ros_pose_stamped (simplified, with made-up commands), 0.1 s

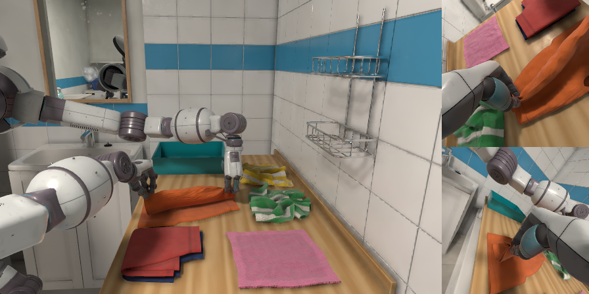R 596 36 112, 18 39 -90, 37 82 43, 0, tips 18 44 154, 26 63 154, 6 62 154. L 895 128 73, -4 39 -92, -8 92 40, 0, tips 19 -46 154, 27 -66 155, 5 -65 153. Base. Camera 732 -986 543, 11 96 -26, 99 -12 1
right_pose: {position: {x: 0.5965, y: 0.0360, z: 0.1124}, orientation: {x: 0.205, y: 0.954, z: 0.213, w: 0.051}}
right_gripper: {position: 0.0000}
right_thumb: {thumb_x: 0.0182, thumb_y: 0.0437, thumb_z: 0.1540}
right_index: {index_x: 0.0256, index_y: 0.0627, index_z: 0.1545}
right_middle: {middle_x: 0.0059, middle_y: 0.0622, middle_z: 0.1543}
left_pose: {position: {x: 0.8947, y: 0.1283, z: 0.0731}, orientation: {x: 0.043, y: -0.978, z: -0.201, w: 0.011}}
left_gripper: {position: 0.0000}
left_thumb: {thumb_x: 0.0194, thumb_y: -0.0463, thumb_z: 0.1535}
left_index: {index_x: 0.0275, index_y: -0.0661, index_z: 0.1546}
left_middle: {middle_x: 0.0051, middle_y: -0.0649, middle_z: 0.1534}
base: {forward: 0.0000, left: 0.0000, turn_left: 0.000}

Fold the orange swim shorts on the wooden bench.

right_pose: {position: {x: 0.5965, y: 0.0214, z: 0.0856}, orientation: {x: 0.205, y: 0.951, z: 0.226, w: 0.053}}
right_thumb: {thumb_x: 0.0243, thumb_y: 0.0748, thumb_z: 0.1427}
right_index: {index_x: 0.0288, index_y: 0.0437, index_z: 0.1470}
right_middle: {middle_x: 0.0066, middle_y: 0.0546, middle_z: 0.1503}
left_pose: {position: {x: 0.8952, y: 0.1217, z: 0.0603}, orientation: {x: 0.043, y: -0.976, z: -0.214, w: 0.010}}
left_thumb: {thumb_x: 0.0244, thumb_y: -0.0751, thumb_z: 0.1424}
left_index: {index_x: 0.0285, index_y: -0.0481, index_z: 0.1468}
left_middle: {middle_x: 0.0059, middle_y: -0.0584, middle_z: 0.1502}
base: {forward: 0.0002, left: -0.0003, turn_left: 0.000}
